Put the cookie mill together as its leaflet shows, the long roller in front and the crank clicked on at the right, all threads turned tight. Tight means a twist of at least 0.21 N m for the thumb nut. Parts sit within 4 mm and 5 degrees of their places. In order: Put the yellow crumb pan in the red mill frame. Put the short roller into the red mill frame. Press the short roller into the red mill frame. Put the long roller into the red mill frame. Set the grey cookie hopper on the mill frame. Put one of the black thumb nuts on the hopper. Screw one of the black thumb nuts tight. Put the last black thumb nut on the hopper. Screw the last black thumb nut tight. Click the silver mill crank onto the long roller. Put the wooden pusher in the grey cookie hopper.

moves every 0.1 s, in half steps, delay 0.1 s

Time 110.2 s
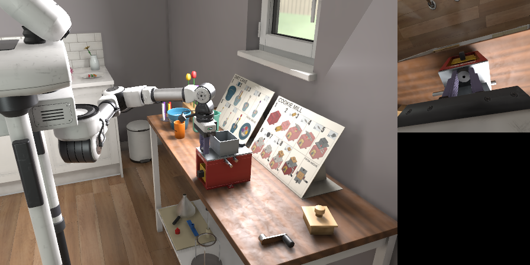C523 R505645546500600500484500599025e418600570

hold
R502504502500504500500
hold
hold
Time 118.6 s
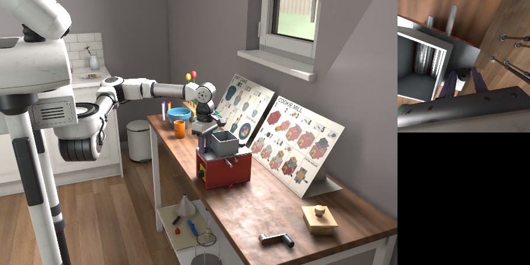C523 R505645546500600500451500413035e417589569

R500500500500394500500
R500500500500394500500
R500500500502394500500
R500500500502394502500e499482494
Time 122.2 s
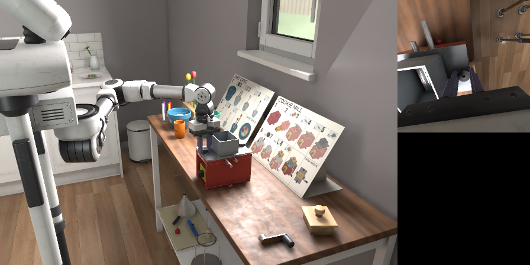C523 R505646546500600501406500466025e417592569

R500498500498608500500
R500498500498608500500
R500498500498606500500
R500498500498606500500
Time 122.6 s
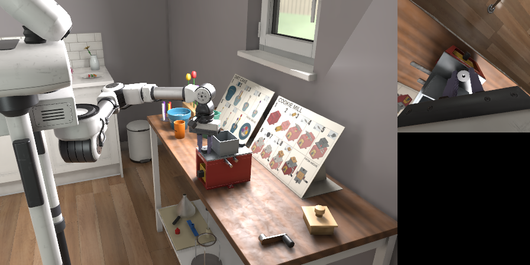C523 R505646546500600500414500551025e418596570

R500498500498606500500
R500498500498606500500
R500498500498606500500
R500498500498598500510
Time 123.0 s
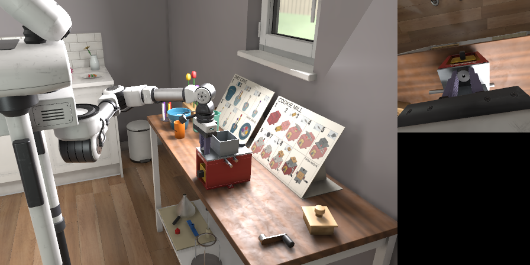C523 R505646546500600500476500597025e418599570

R500498500498562502500
R500498500498524502500
hold
R500500498500492500500
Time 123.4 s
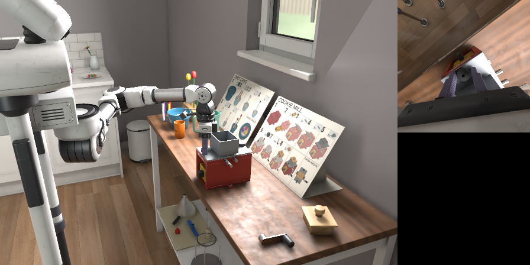C523 R505646546499600500504500600035e418599570

R500500500500456500500
R498500500500418500500e498500500
R498500500500398500500
R500502500502394500500
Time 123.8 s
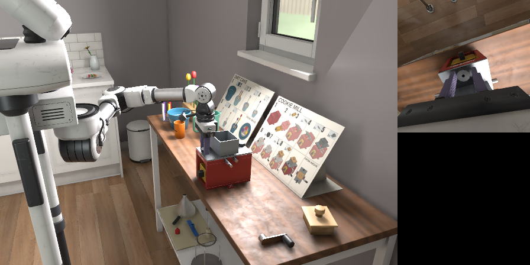C523 R505646546499600500455500589035e418599570

R500500500502394500500
R500500498500394500500
R500500500500394500500
R500500502500394500500
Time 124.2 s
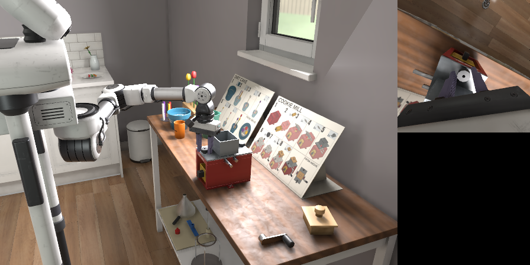C523 R505646546500600500405500531035e418595570

R500500500500394500500
R500500500500394500500
R500500500502394500500
R500500500502394502500
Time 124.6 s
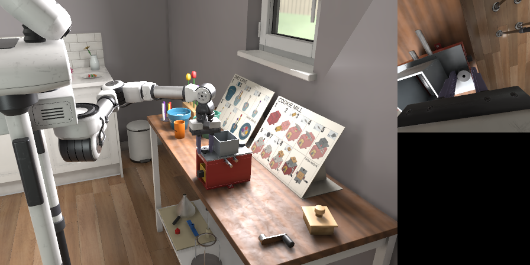C523 R505646546500600500411500455035e417592569

R500500500500394500500
R500500500500394500500
R500500500500394500500
R500498500502394500500e499486496
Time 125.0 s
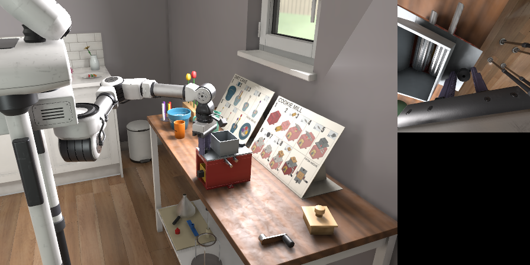C523 R505646546499600500469500405035e417588568

R500500500502394500500
R500500500500394500500
R500498500500394500500
R500500500500394500500
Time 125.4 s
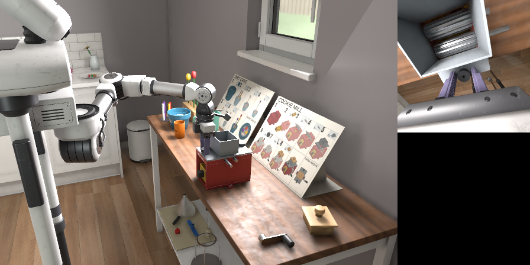C523 R505646546500600500536500407035e417585568

R500500500502394500500
R500500500502394502500
R500500498500394502500
R500500500500394500500e501478494
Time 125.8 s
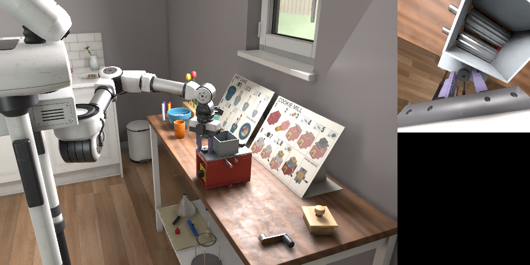C523 R505646546499600500595501469035e417578566

R500500500502394500500e499488496
R500500500502394500500e498506502
R500500500500394500500
R500500500500402500500e501488496
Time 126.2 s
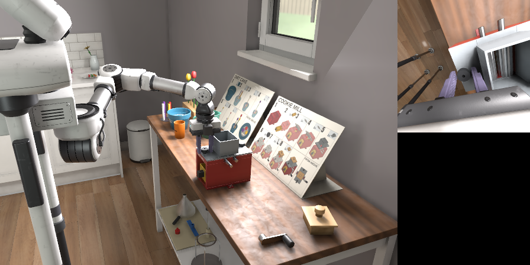C523 R505646546500600500589500546035e417576565

R500500500500438502500
R500500500500476500500
hold
hold
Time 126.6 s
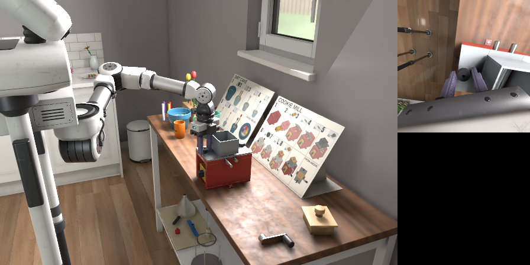C523 R505646546500600500573500569035e417575565

R500500500500502500465
hold
hold
hold
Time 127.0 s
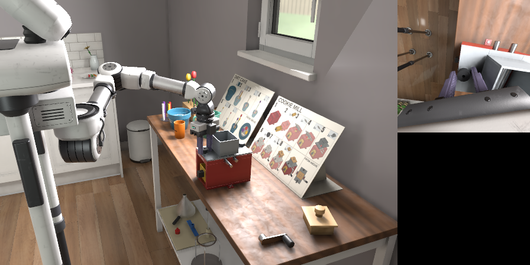C523 R505646546500600500573500568028e417575565

hold
hold
R500500500500508500500
R500500500500546500500
R500500500500586500500
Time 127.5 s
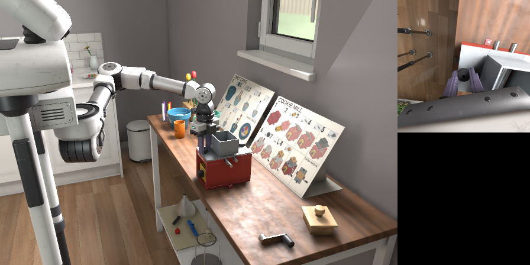C523 R505646546500600500577500563025e417576565

R500500500500606500500
R500500500498610500500
R500500500498612500500
R500500500498612500500
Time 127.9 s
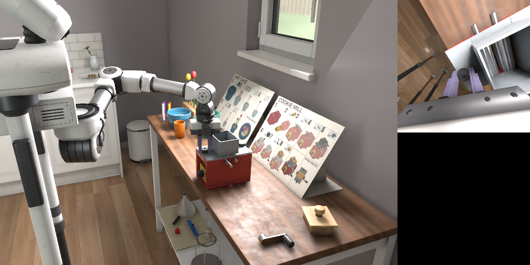C523 R505646546500600500600500502025e417580566

R500500500498610500500
R500500500498610500500
R500498500498612500500
R500498500498612500500
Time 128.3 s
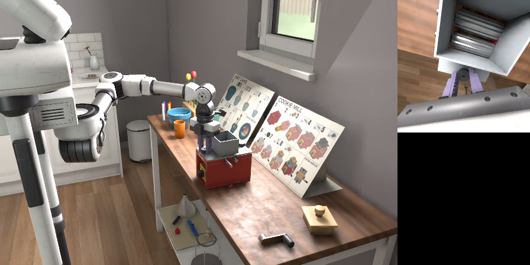C523 R505646546500600501569501428025e417585568

R500498500498610500500
R500498500498610500500e503530505
R500498500496612501500
R500498500497612503500
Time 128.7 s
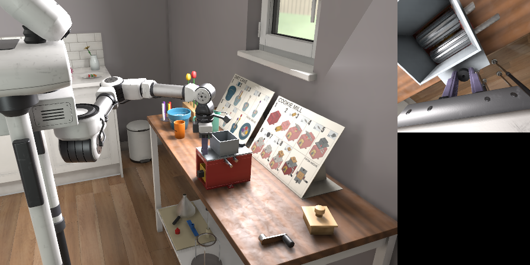C523 R505646546500600501484501401025e417592569

R500498500498612502500
R500498500498612500500
R500498500498610500500
R500498500498610502500
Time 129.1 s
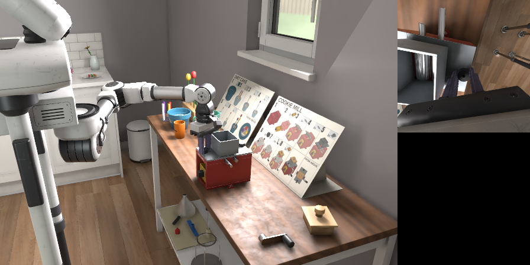C523 R505646546500600501417500445025e417595570

R500498500498612502500
R500498500498612502500
R500498500498612502500
R500498500498610502500
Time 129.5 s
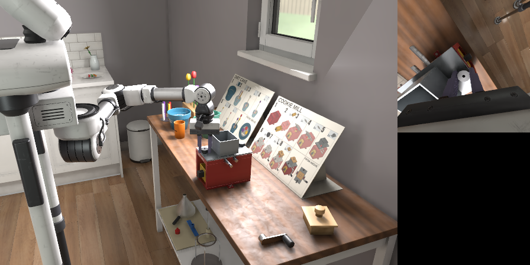C523 R505646546500600500403500524025e418598570

R500498500498610502500
R500498500498604502500
R500498500498568500500
R500498500500528500500
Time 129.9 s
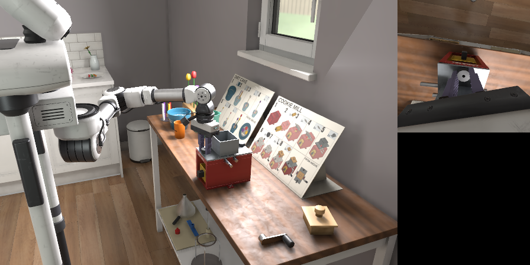C523 R505646546500600500445500583025e418600570

hold
hold
R500498500500502500513
hold
hold
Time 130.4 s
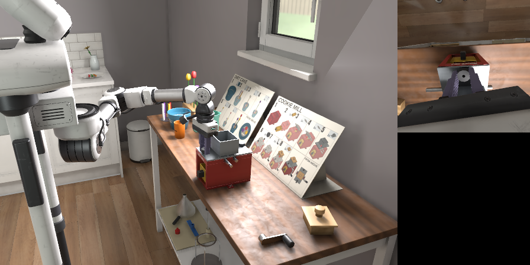C523 R505646546500600500449500586025e418600570

hold
hold
hold
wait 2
R500500500500454500500
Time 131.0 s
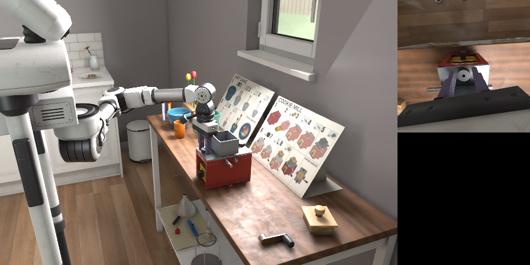C523 R505646546500600500449500586038e418600570

R500500500500408500500
R500500500500390500500e500496500
R500500500500388500500
R500500500500388500500
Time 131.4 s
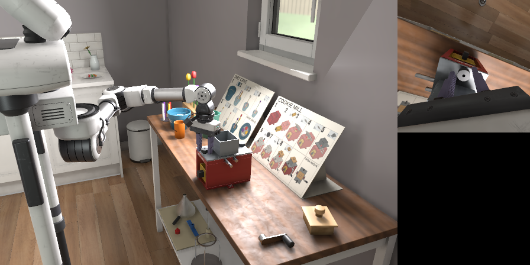C523 R505646546500600500408500539038e418598570

R500500500500388502500
R500500500502386502500
R500500500502386500500
R500500500502388500500
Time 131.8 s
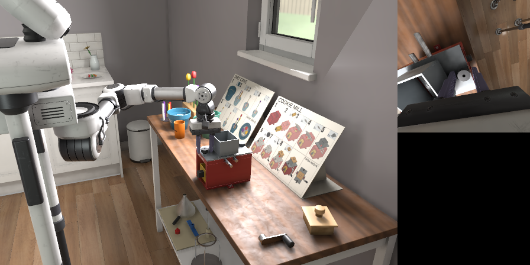C523 R505646546499600500409499458038e418594569

R500500500500388500500
R500500500500388500500
R500500500502388500500
R500500500502388500500
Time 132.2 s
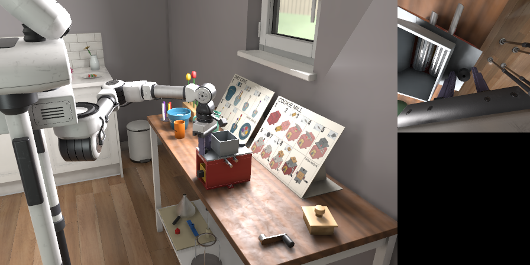C523 R505646546499600500470500405038e418591569

R500496500502396500500e497486497
R498474500500434500500
R502448498500474500500
R507426486502496498500
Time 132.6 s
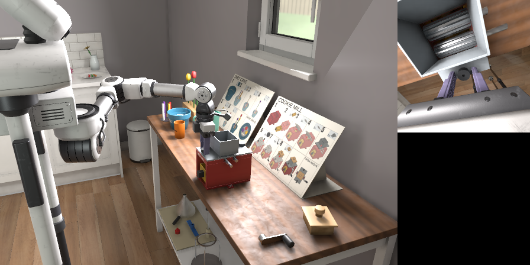C523 R505642546499600500529500404038e417586568

R516418472503500493500
R529436446503500487500
R542464423506500482490
R548492412508500480500
